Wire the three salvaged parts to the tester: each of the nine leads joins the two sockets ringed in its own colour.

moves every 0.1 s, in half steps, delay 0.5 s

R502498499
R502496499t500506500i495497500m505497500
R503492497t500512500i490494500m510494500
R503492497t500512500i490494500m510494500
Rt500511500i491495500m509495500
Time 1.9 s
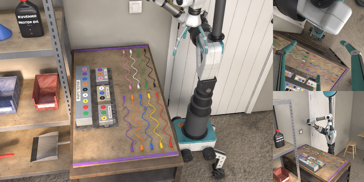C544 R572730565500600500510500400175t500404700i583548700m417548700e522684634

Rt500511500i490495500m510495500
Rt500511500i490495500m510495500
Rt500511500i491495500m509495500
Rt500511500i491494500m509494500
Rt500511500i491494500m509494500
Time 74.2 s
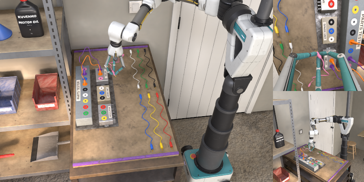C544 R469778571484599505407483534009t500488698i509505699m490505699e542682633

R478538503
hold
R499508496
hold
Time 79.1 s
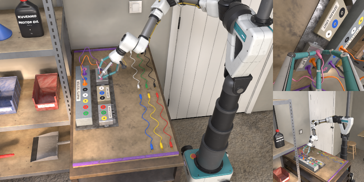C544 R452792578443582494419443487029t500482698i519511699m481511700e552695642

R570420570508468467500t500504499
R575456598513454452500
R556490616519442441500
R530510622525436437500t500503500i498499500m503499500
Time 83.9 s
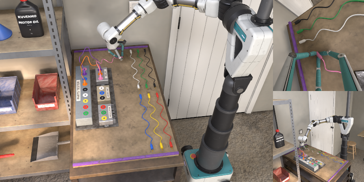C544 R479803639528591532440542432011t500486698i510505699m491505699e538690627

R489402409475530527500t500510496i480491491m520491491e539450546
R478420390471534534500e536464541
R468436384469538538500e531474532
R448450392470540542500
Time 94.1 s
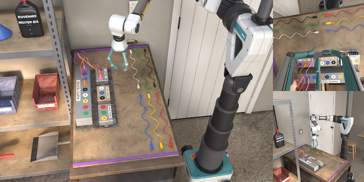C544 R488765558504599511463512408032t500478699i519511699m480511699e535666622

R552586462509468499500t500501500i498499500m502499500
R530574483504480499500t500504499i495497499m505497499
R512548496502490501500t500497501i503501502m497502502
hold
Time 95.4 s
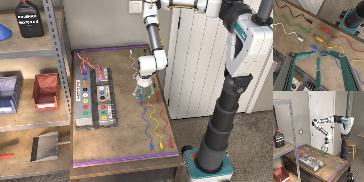C544 R512793539496597525514526404020t500483699i514508699m486509699e525680602

R502512501520500503500
R503516503535500504500
R502514501533500503500
R503506499t500499501i498499500m502498500
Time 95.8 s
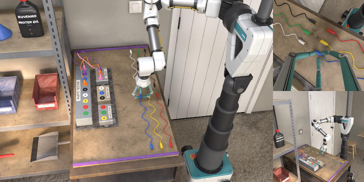C544 R511801546496597525514525404020t500483699i514508699m486509699e526684606

R504504506i496499501m503498501
R502504513t500499500i496499500
R502504511i496499500m504498500
Rt500503499m502499499
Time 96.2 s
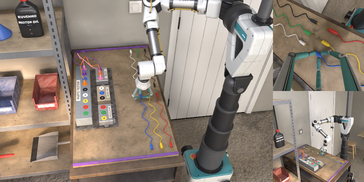C544 R511803548494593537514537408020t500483699i514507699m487508699e524686595

Rt500509498i491496497m508496497
Rt500514496i485493494m514493494
Rt500515495i483491493m517491493
Rt500513496
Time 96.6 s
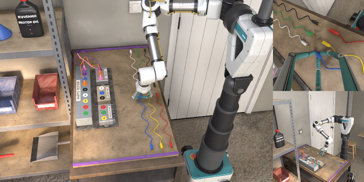C544 R510803548494591542514542410016t500481700i511505699m489506699e523686594

R504498501t500514496i482489492m518490492
R504490501i481489492
R502472501498504499500
R500450500496508501500
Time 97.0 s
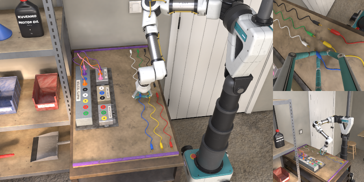C544 R510803549494591542514542410012t500484699i510505699m491505699e523686595

R483424505489520500500e510452544
R459402513477540500500i481489491m518492492e521440576
R432400524466560500500e535442602
R412412532458572504500
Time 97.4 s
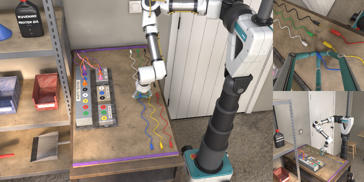C544 R510803549494591542514542410011t500486698i510505699m491505698e523685595

R404432535456578510500
R404448535458578515500t500510496i480489491m518493492
R410460531461580520500
R415468524463580525500e545504574
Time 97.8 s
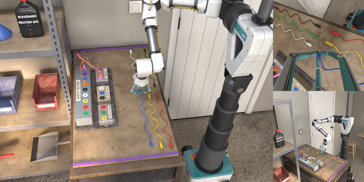C544 R506790550500594534500534406008t500487698i509505699m492504698e526676606

R421474514466580530500
R423476500469578533500t500510497m519494493
R428482482472578537500
R425490466477578540500
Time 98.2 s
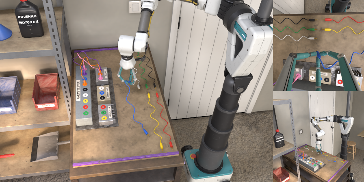C544 R490780555504600508456509411008t500487698i509505698m492504698e535674623

R427504454481572540500
R429524451487562536500
R441542457493544525500t500512496i481490492m517490492e472550454
R459550472496526516500e480542463
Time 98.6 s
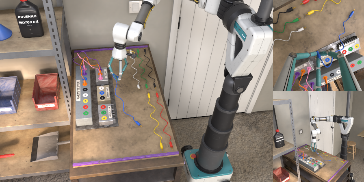C544 R475775556486599490420483442008t500487698i509505699m492504698e540676631

R479542488e487526476
R494526498e496512492
Re500504500
hold
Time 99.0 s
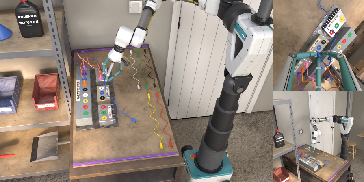C544 R460777549461592492410460480008t500487698i509505699m492504698e537684626

hold
hold
R503508497506500500500
R503518497513500500500
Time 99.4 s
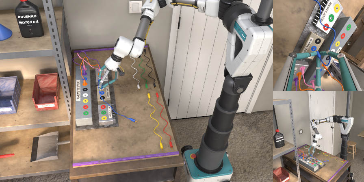C544 R455784547457590494411456488008t500487698i509505699m492503698e535687623

R504524495513500500500
R501520496508500501500
R503518497
R503514499
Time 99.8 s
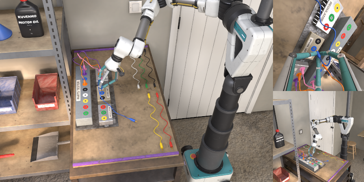C544 R455784547456590494411456487008t500487698i509505699m492503698e535687623

R503510499
hold
hold
hold
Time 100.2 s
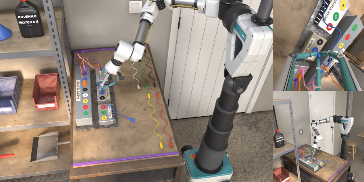C544 R455788547456590499411457485008t500487698i509505699m492503698e534689619

hold
R503504499t500519493i473485487m525487488
R503510499t500521492i471484485m527486486
R504514499m528485486
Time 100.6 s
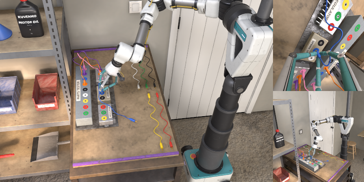C544 R455790547456590499411457485008t500487698i509505699m492503698e533690619

R504516499i471483485
R504516499
R504518499
R506520500
R506522500
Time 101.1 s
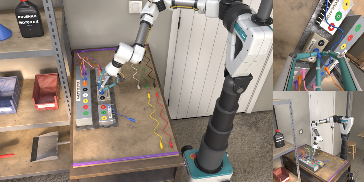C544 R456791547456590499411457485007t500489697i509505698m492504698e534691619

R506520502
R506522502
hold
R506520502
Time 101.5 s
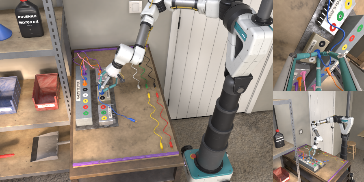C544 R456793547456590499411456485007t500489697i508506698m492504698e534692619

hold
hold
R504504499
R503492499t500517494i472481486m527484486
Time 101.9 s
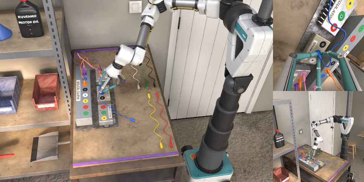C544 R456793547455589499412456485007t500491696i508507698m492505698e534693619

R501490498t500510497i481486491m519488491
Rt500497501i498496498m502499498
Rt500489503i509504501m490506501
Rt500488502i511505500m488508501
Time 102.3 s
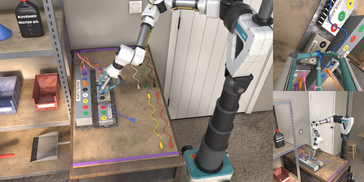C544 R456793547455589499412456485007t500491696i508508698m492505698e534693619

R505494498t500489502i511506501m487508502
Rt500495501i505503501m495503501
Ri501500500
R503498499i499499500m502499500
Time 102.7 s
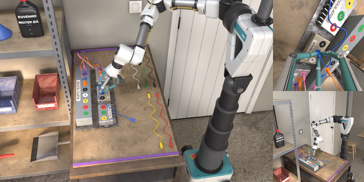C544 R456793547456590499411457485013t500486698i511507699m490505698e534693619

R503492499
R503484499
R506462500e501474509
R518436498t500501500
R539412491499504496500
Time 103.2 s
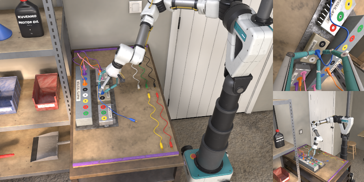C544 R456792547456590499411457485033t500478699i520511699m480512700e534692619

R565402479500510487500
R590424458499522474500
R604458436499534461500e473470456
R599492408495546449500e454486415
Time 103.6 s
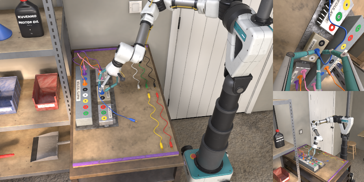C544 R457787547456590499411457485033t500476700i519511699m481511700e534689621

R584512386491552442500t500504500i498499500m503498500e450502392
R566524373487556438500t500506500i496498500m505497500e454524385
R552534368483556441500i496498500e466540390
R545550382481550448500t500505498i495497498m505497498e477554406
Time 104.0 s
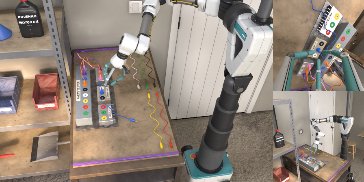C544 R471775542467595502406468495032t500477700i519511699m481511700e533682620

R538562401481544459500t500501500i498499500m501500500e489560430
R528570436485532471500t500499500e501562458
R519566466489520483500t500498501e503550475
R509546486493510491500m499500500
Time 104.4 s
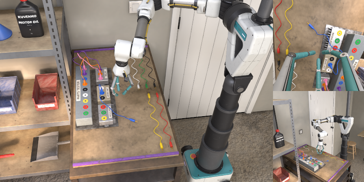C544 R485779522502600501404502527023t500483700i516509699m485509700e525684601

hold
hold
R503498499
hold
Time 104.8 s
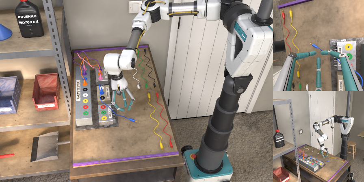C544 R491790508522597489414524546021t500483700i514508699m486509700e524694591

hold
R521522489501492503500
R540546478501484503500
R542554477501484503500
R530544483
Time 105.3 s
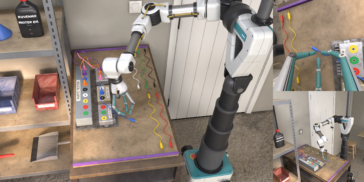C544 R492793508523596487416527547021t500483700i514508699m485509699e524696590

R514528492
R507520498499498497500
R505512498492500482500
R507516498486500467500
R505514498488500470500
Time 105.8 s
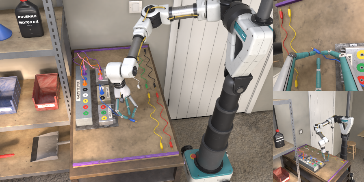C544 R497800505523597489412525541021t500483700i514508699m485508699e525700588

R505510498t500499500i498499500m502499500
R510506495t500499500i496498500m504498500
R515504495
R513504494500500500500i497498500m503499500
